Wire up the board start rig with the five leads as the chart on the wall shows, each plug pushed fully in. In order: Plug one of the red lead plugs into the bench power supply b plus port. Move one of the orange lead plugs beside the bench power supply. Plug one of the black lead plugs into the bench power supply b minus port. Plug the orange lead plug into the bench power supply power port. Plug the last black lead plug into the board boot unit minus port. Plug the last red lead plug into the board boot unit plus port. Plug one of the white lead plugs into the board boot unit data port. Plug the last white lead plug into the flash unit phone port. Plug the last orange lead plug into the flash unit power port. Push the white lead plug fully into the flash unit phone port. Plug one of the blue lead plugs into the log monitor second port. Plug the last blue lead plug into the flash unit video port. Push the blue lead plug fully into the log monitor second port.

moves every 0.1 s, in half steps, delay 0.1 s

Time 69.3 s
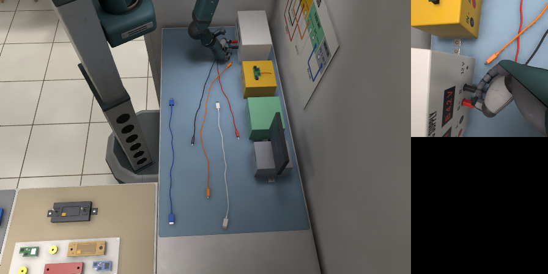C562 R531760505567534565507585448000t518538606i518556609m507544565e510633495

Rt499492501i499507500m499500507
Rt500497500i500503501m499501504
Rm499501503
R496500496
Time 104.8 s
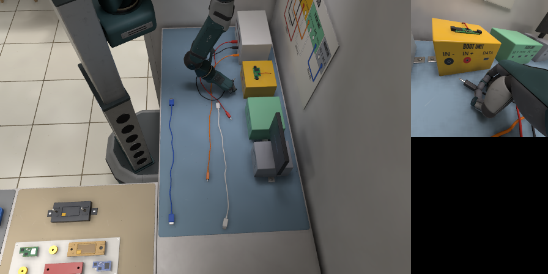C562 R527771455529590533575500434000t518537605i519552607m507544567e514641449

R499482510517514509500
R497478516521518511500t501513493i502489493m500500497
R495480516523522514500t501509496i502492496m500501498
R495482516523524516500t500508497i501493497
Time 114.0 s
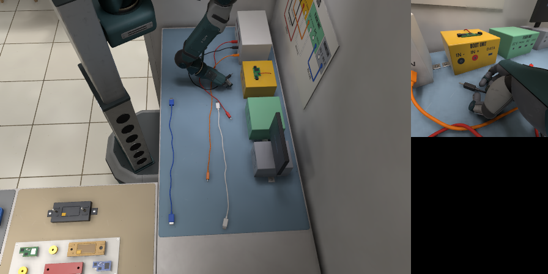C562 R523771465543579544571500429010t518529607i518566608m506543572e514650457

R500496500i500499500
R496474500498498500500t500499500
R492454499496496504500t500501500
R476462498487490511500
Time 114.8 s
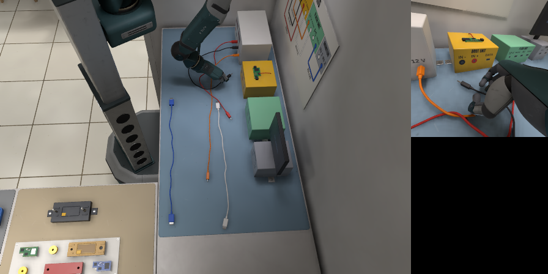C562 R517763464533586538576500436011t518528606i517566608m506543574e515640456

hold
R526516506509506493500t500501500i500499500
R549532509515510487500t500505498i501495498m500500498
R539536509511508491500t500502500i500498500m500501500
R514534503t500505498i501495498m500500498
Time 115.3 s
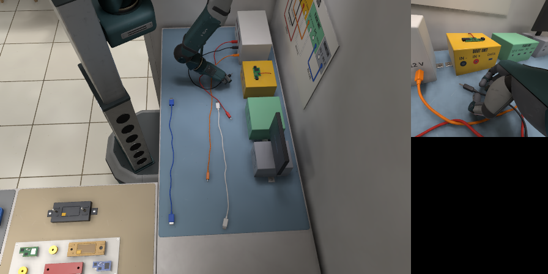C562 R522767466538582542574500433009t518530606i518564607m507543574e515644458

R500522498t500499501i500500501m500500501
R500506498t500503499i500496499m500500499
R500500500500500500500t500498501i500500501m500500501
Rt500501500i500498500m500500498
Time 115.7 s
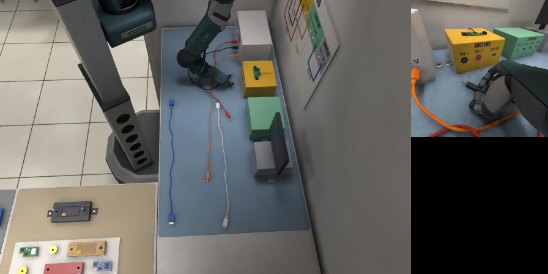C562 R524771466540581543573500432004t518533605i518561606m507543573e515649458

Rt500502500i500498500m500500497
Rt500508497i501493497
Rt501513494i502488494m500500497
Rt501512494i502488494m500500497
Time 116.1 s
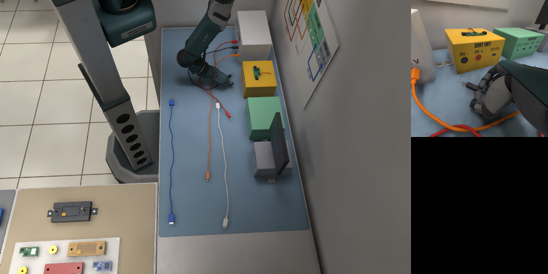C562 R524771466540581543573500432000t518536604i519558606m507543570e515649458

Rt501508497i502492497m500500497
Rt501505498i501495498m500500497
Rt500505498m500500497
Rm500500497
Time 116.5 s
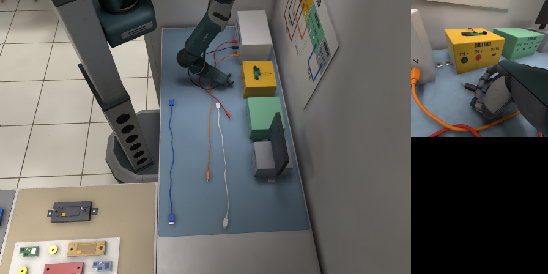C562 R524771466540581543573500432000t518536605i520557607m507543567e515649458

Rt501507497i501492497m500501498
R500502500i501493497m500501498
Ri501492496m500501499
Rt500509495i501491495
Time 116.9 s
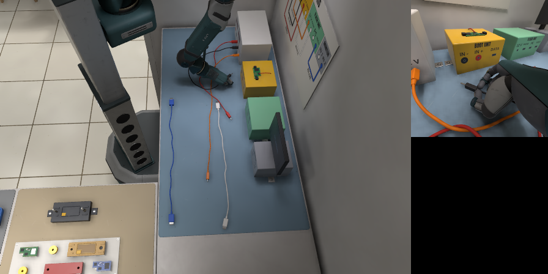C562 R524771466540581543573500432000t518536606i519557607m507544563e515649458

Rt501511494i502489494
Rt501512493i502488493
Rt501514492i502486491
Rt501513493i499487492
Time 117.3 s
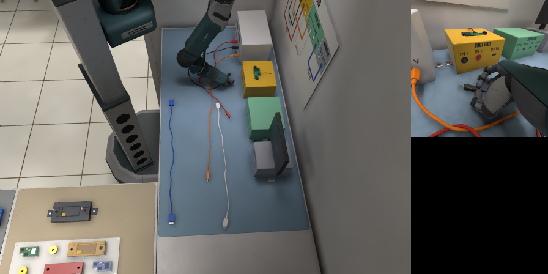C562 R524771466540581543573500432000t518537605i524557608m507545563e515649458

R500500500502502500500t501514492i498486490
R500492500512510507500t502515491i503485490
R500484502523520514500t502516491i504484490
R500480504527524516500t502513493i502487492m500501499
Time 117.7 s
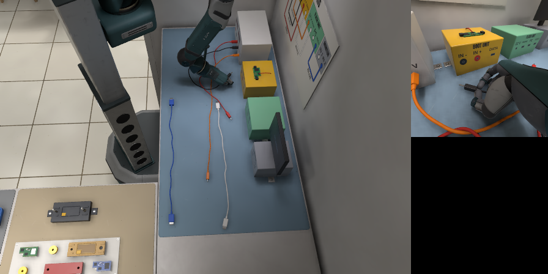C562 R524770466540579546569507428000t518537606i519557608m507545563e515647458

R500482504527526516500t501509496i502491495
R500484502527526516500t501507497i502492495
R500486502525526516500t500507497
R498488502523526516500
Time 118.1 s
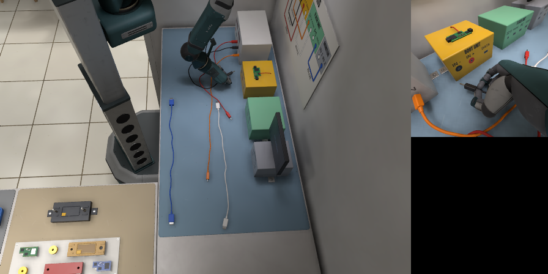C562 R524766467541574554552530420000t518537606i519557609m507546562e515638459

R500488502523528518500
R500488504523530518500
R500490504521530517500t501508495i501491494m500499501
R500492502519530517500t501507496i501492495
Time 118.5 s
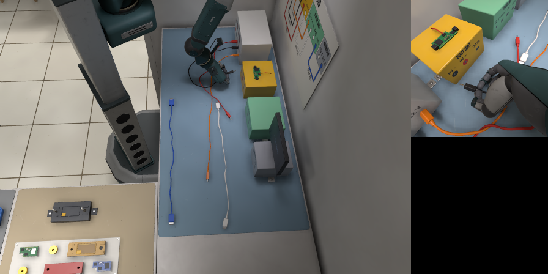C562 R524763468544569558529550418000t518537606i519557608m507546562e514631460

R500492502519530517500
R504492502517530519500t501508496
R506494504517530519500
R506496504515532519500t501509495i502490494
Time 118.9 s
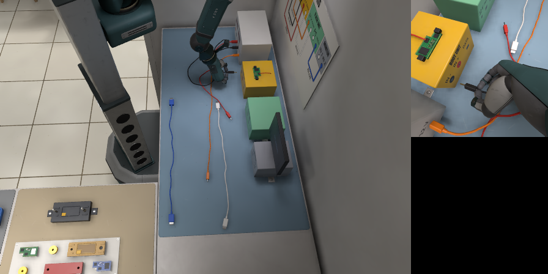C562 R525761469549567556503563422000t518537606i518557608m507545563e513624462

R508498503513530517500i502491495
R506500502507518511500t501508496i502492495
R502500500502506504500
hold
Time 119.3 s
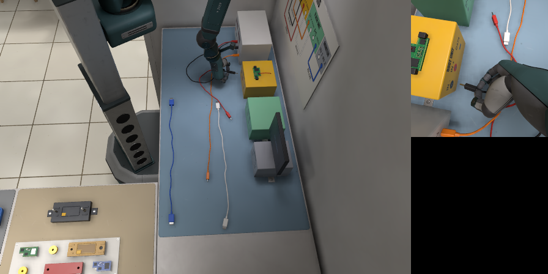C562 R526761470552567553483568429000t518537606i519557609m507545563e512620464

hold
R502500498497494490500
R506500498495488480500
R506500498492486475500i501491495
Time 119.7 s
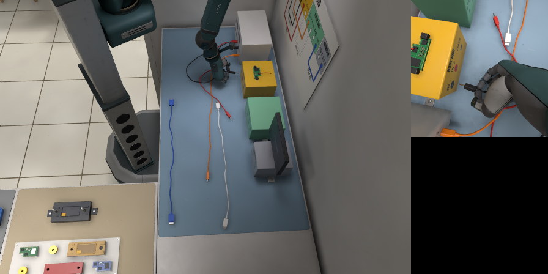C562 R526761469553566553489568428000t518537606i519557609m507545563e512620464

R504500498492486475500
R502500498495492484500t501509495i501490494
Rt501511494i502488493
Rt501508496i502492495
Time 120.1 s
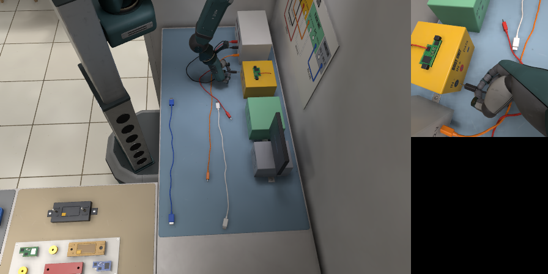C562 R528761469558560555504565424000t518537606i518557609m507545563e513626463

hold
Ri501491495
R502500502
R508502503502502498500
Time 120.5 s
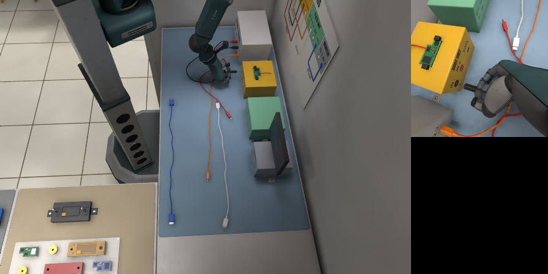C562 R528761469558560555504565424000t518537606i519557609m507545563e513626463

R514502503502504498500
R514502501
R512500501
hold
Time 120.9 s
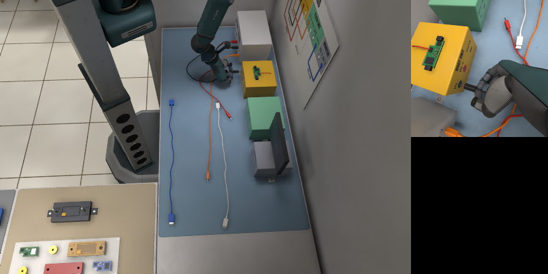C562 R530761469559559555503566425000t518537606i519557609m507545563e514626463

Rt501510495i501490493
R504500500t502511494i502488492
Rt502513493i503487491
Rt503515491i504485489
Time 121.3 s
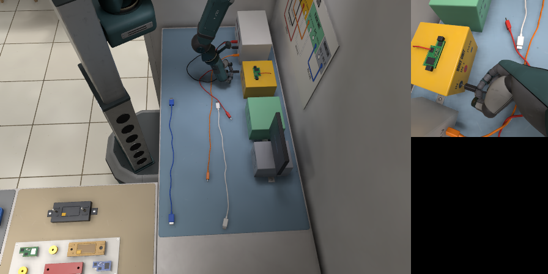C562 R530761469559559555503566425000t517537606i518557609m507545563e514626463

R508500501t503517490i504483488
R512500501500498502500
R516498501498496502500
R516498503
